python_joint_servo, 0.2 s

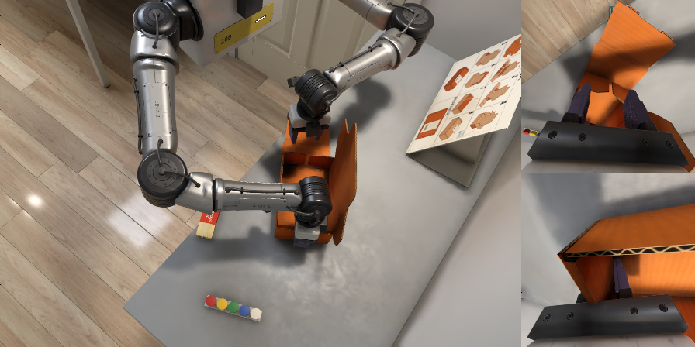R joints 79 39 -89 90 70 -86 10, 598 -238 880, 13 -14 -98, -66 72 -20, 19. L joints 89 9 -88 105 89 -92 66, 413 -68 974, 1 0 -100, 51 86 0, 52. Torso joints 286. Base. Camera 758 -595 1893, -32 35 -88, 66 75 6
right.servo_j([1.377, 0.674, -1.548, 1.563, 1.226, -1.503, 0.171])
right.gripper.move(0.019)
left.servo_j([1.550, 0.154, -1.543, 1.837, 1.551, -1.598, 1.150])
left.gripper.move(0.052)
torso.move(0.286)
base.move(0.000, 0.000, 0.000)

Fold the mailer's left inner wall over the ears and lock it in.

right.servo_j([1.364, 0.672, -1.561, 1.574, 1.207, -1.494, 0.192])
right.gripper.move(0.014)
left.servo_j([1.558, 0.215, -1.549, 1.974, 1.569, -1.597, 1.463])
torso.move(0.281)
